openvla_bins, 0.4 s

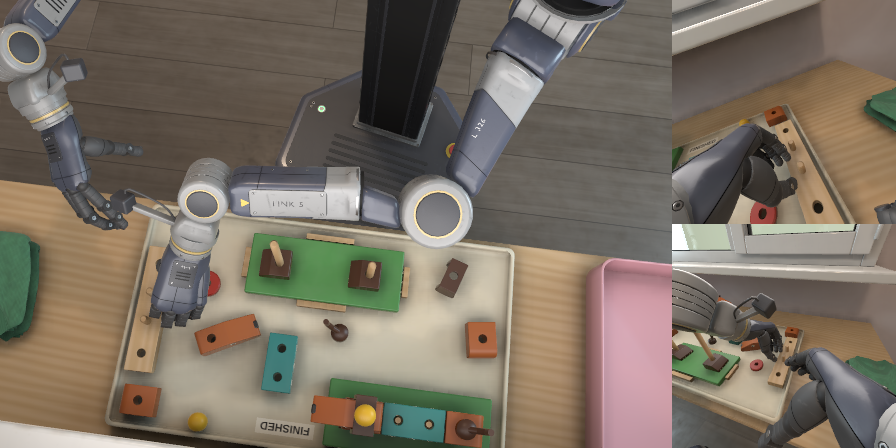R -316 -57 970, 58 31 75, -13 95 -29, 96, tips 15 -12 123, 21 106 124, 4 105 125, -12 105 122, -27 98 106. L -269 109 1000, -35 24 91, 11 -95 29, 24, tips 15 -27 124, 21 -66 125, 4 -66 125, -13 -67 121, -28 -68 109. Base. Camera 1053, 0 -29 -96

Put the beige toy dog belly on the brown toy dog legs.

130 139 125 128 114 109 196 128 141 129 128 116 129 128 117 128 128 118 128 128 120 131 137 123 109 128 128 128 63 128 128 128 128 128 128 128 128 128 128 128 128 128 128 128 128 128 128
